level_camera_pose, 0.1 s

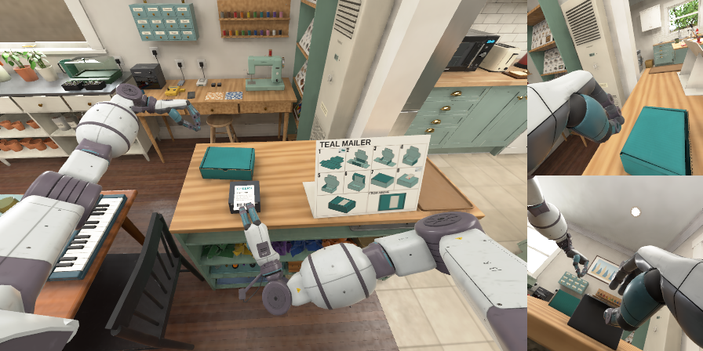R -56 578 363, -30 31 90, -10 -95 30, 37, tips 22 29 153, 33 87 154, 9 87 154. L -296 459 742, 51 86 -8, -73 38 -57, 0, tips 21 -54 151, 32 -62 154, 7 -61 153. Base. Head 6 46. Camera 661, 0 72 70, 100 0 0
R486645341470531590490405530037t500500500i500500500m500500500 L426615436551586492427538443000t500500500i500500500m500500500 B500500500 E500500

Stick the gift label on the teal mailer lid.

R485645342470531590490405530034t500503500i500498500m500497500 Lt505472486i496521490m500508496
